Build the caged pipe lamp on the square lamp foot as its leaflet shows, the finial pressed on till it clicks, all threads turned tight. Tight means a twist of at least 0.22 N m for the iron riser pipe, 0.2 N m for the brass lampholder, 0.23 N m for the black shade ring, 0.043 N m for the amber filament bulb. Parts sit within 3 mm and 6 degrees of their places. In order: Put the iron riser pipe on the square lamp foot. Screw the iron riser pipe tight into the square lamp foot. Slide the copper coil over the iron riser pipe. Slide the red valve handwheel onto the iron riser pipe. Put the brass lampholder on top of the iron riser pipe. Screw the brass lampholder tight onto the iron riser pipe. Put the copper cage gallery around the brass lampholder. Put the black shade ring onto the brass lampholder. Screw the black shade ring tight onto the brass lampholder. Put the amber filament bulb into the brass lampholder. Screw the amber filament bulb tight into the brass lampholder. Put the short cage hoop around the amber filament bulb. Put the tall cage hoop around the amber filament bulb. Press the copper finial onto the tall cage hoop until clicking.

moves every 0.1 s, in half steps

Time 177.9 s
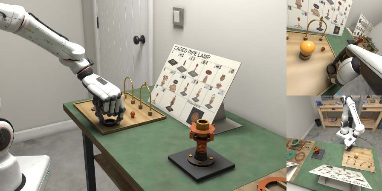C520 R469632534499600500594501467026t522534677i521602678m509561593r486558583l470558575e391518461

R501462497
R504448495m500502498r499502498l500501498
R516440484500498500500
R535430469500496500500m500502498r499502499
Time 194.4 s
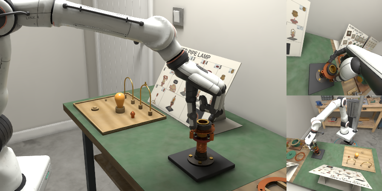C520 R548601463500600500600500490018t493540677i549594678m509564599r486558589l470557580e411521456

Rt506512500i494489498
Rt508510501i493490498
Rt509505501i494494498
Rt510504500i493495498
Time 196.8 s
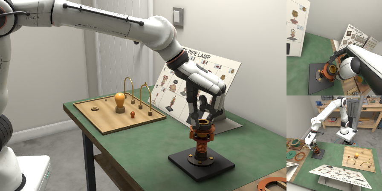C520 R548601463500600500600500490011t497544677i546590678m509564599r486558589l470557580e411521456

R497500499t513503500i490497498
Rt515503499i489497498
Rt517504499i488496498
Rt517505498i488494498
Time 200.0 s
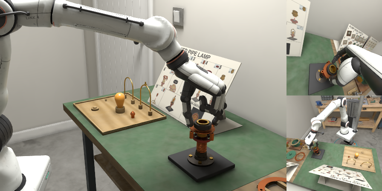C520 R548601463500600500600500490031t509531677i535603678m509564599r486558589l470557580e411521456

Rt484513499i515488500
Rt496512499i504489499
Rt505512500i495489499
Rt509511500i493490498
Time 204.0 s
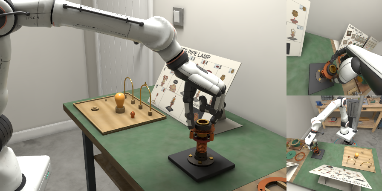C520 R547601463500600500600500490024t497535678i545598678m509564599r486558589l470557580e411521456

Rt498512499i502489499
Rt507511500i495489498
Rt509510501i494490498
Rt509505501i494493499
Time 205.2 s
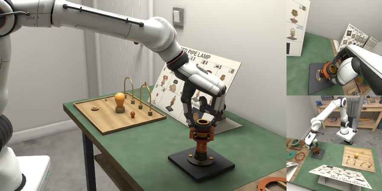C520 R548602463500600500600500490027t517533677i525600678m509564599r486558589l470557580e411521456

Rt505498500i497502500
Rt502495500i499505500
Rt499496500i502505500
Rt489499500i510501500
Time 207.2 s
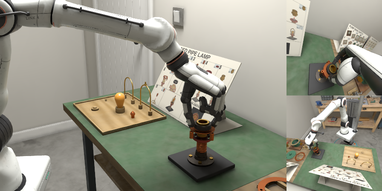C520 R548602463500600500600500490027t517533677i525600678m509564599r486558589l470557580e411521456

Rt503496500i498504500
Rt501495500i500505500
Rt494497500i507503500
Rt483502500i517498500
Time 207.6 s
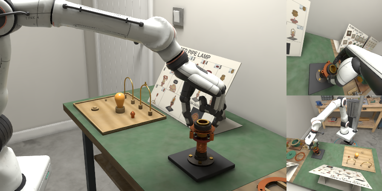C520 R547602463500600500600500490034t520529677i523605678m509564599r486558589l470557580e411521456

Rt475509500i523491500
Rt477513499i520487500
Rt488513498i510488499
Rt501512500i501489499
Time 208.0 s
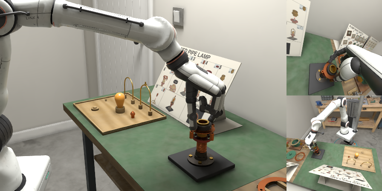C520 R547602463500600500600500490016t493540677i549593678m509564599r486558589l470557580e411521456

Rt508512500i495489498
Rt510507501i494492498
Rt509505501i494494498
Rt510504500i492495498
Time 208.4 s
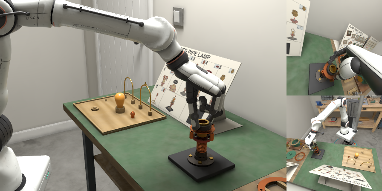C520 R547602463500600500600500490010t496545677i547590678m509564599r486558589l470557580e411521456

Rt512503500i491496498
Rt515502499i489497498
Rt517503499i488496498
Rt517505499i487495498
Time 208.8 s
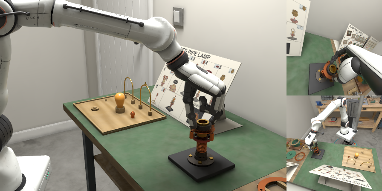C520 R547602463500600500600500490020t503538677i539596678m509564599r486558589l470557580e411521456

Rt516507498i488493498
Rt514509498i490491498
Rt508499500i493501500
Rt504497500i497503500
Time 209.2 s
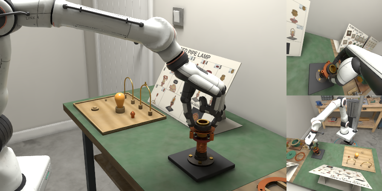C520 R548602463500600500600500490028t520533677i522601678m509564599r486558589l470557580e411521456

Rt502495500i500505500
Rt497497499i503503499
R499500498t487500500i512500500
Rt478507500i521493500
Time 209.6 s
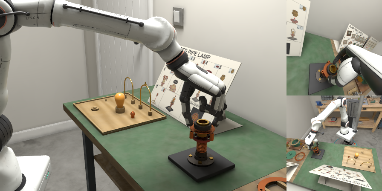C520 R547602463500600500600500490034t516529677i526605678m509564599r486558589l470557580e411521456

Rt476512500i524488500
Rt484513499i515488500
Rt496512499i504489499
Rt505512500i495489498
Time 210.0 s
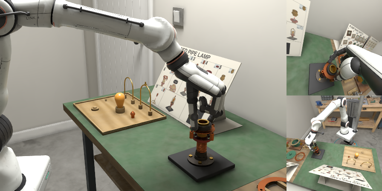C520 R548602463500600500600500490013t493542677i549591678m509564599r486558589l470557580e412521456

Rt508511500i493489498
Rt509506501i494493499
Rt510504501i494495499
Rt512502500i492496498
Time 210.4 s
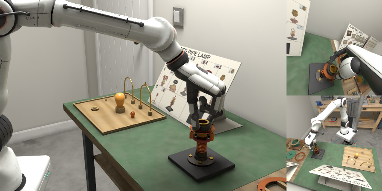C520 R548602463500600500600500490010t496545677i546590678m509564599r486558589l470557580e411521456

Rt514502499i490497497
Rt515503499i488497498
Rt516504499i487496498
Rt517506498i488494498
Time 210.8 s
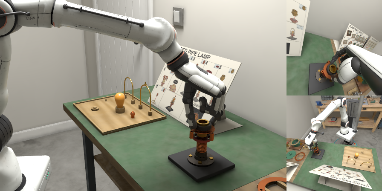C520 R548602463500600500600500490023t508536677i534598678m509564599r486558589l470557580e412521456

Rt515508498i489493498
Rt512510498i492491498
Rt505499500i495502500
Rt503496499i499505500
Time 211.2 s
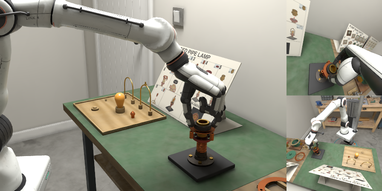C520 R548602463500600500600500490028t520533677i522600678m509564599r486558589l470557580e411521456

Rt500496499i501505500
Rt492498500i509502500
Rt481504500i519496500
Rt475510500i524490500
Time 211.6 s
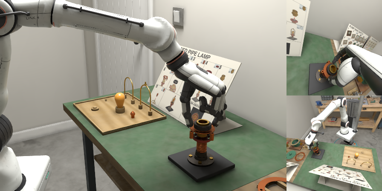C520 R548602463500600500600500490034t516529677i527605678m509564599r486558589l470557580e411521456

Rt479513499i519488500
Rt491512499i508489499
Rt502512500i498489499
Rt508512500i493489498
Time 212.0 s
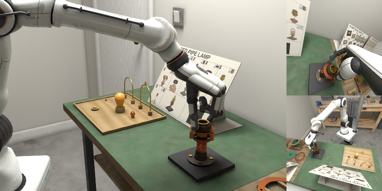C520 R548602463500600500600500490013t493543676i549591678m509564599r486558589l470557580e411521456

Rt510507501i494492499
Rt510505501i494494499
Rt511503500i493495498
Rt513503500i491496498
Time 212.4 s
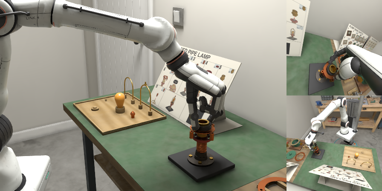C520 R548602463500600500600500490012t497544677i546591678m509564599r486558589l470557580e411521456

Rt515503499i489496497
Rt516503499i487496498
Rt517505498i487495498
Rt516507498i488493498
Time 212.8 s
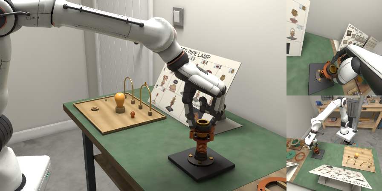C520 R548602463500600500600500490025t510535677i531599678m509564599r486558589l470557580e411521456

Rt514509498i491492498
Rt507499500i494501500
Rt504497500i498504500
Rt501496500i499505500
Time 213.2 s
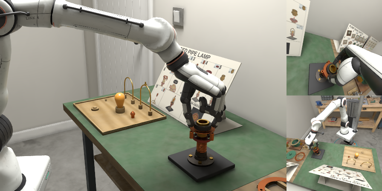C520 R548602463500600500600500490030t521532677i522602678m509564599r486558589l470557580e411521456

Rt496497500i505503500
Rt485501500i515499500
Rt476508500i523492500
Rt476513499i522488500
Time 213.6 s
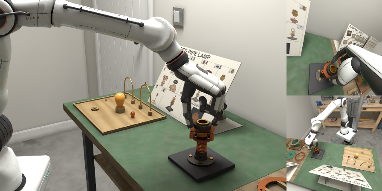C520 R548602463500600500600500490032t511530678i532604678m509564599r486558589l470557580e411521456

Rt486513499i512488500
Rt499512499i502489499
Rt507511500i495489498
Rt509510500i494490498
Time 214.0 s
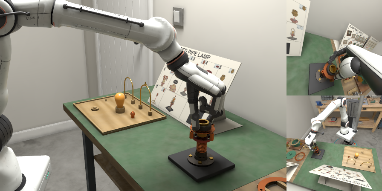C520 R548602463500600500600500490009t495545677i548589678m509564599r486558589l470557580e412521456

Rt509505501i494493498
Rt510504500i493495498
Rt512502500i491496498
R497498499t514502500i489497498
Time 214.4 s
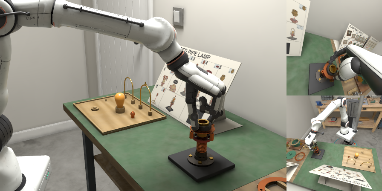C520 R548602463500600500600500490014t499542677i544592678m509564599r486558589l470557580e412521456

Rt516503499i488497498
Rt517504499i487496498
Rt517506498i488494498
Rt515508498i490492498
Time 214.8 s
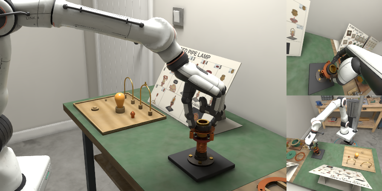C520 R548602463500600500600500490025t511535677i531599678m509564599r486558589l470557580e411521456

Rt512510498i494491498
Rt505498500i496502500
Rt502496500i499505500
Rt499496500i502505500
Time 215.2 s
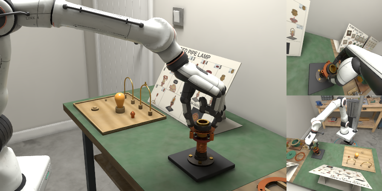C520 R547602463500600500600500490031t521531677i521603678m509564599r486558589l470557580e411521456

Rt490499500i511501500
Rt479505500i520495500
Rt475511500i524489500
Rt482513499i517488500
